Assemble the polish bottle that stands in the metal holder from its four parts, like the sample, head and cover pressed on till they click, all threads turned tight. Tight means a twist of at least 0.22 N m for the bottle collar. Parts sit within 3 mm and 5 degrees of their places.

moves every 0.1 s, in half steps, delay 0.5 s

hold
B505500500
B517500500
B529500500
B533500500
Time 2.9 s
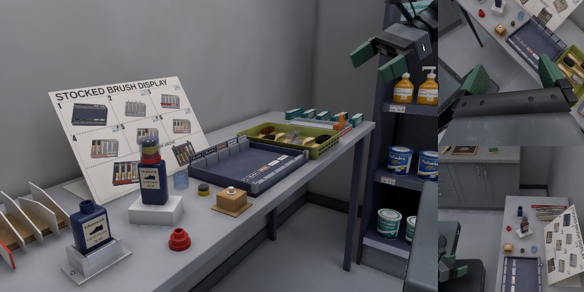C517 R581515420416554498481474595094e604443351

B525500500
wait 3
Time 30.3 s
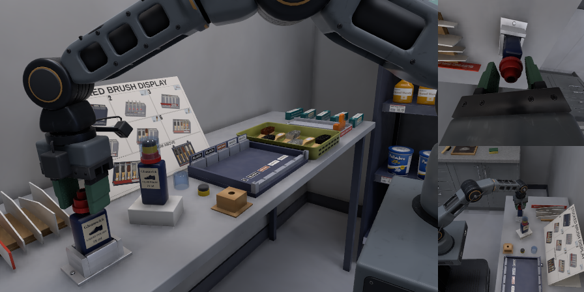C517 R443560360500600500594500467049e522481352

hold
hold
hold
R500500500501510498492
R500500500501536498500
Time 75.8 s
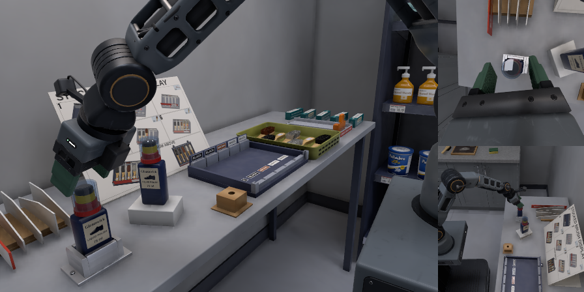C517 R444546360447581525542500591062e540460347

R503498497
hold
hold
hold
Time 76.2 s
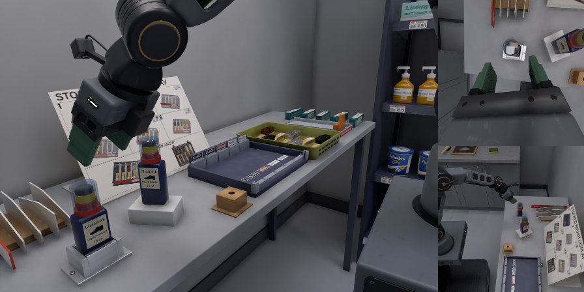C517 R455534355447581525542500591062e553451345

hold
hold
hold
hold
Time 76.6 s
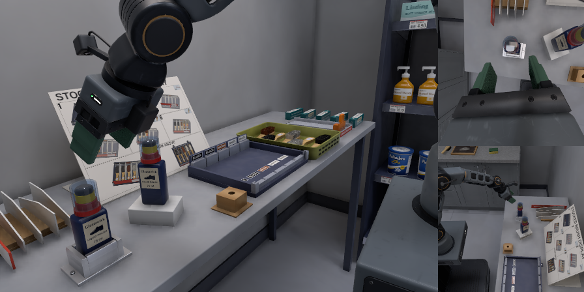C517 R456533354447581525542500591062e555450344

hold
hold
hold
hold
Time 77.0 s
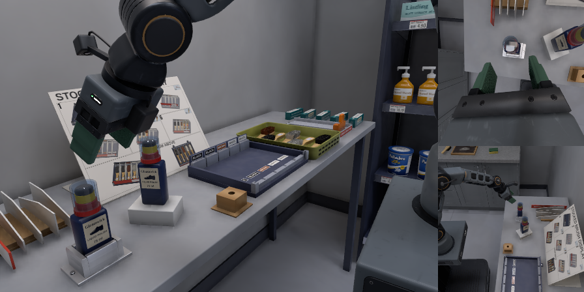C517 R456533354447581525542500591062e555450344

hold
hold
hold
hold
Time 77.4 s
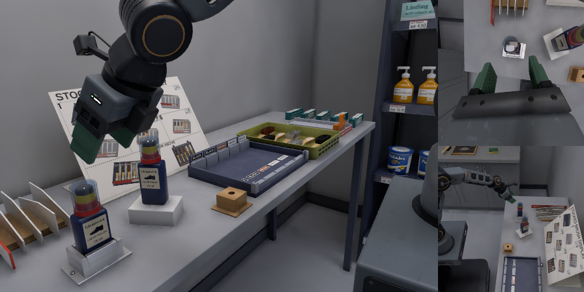C517 R456533354447581525542500591062e555450344

done
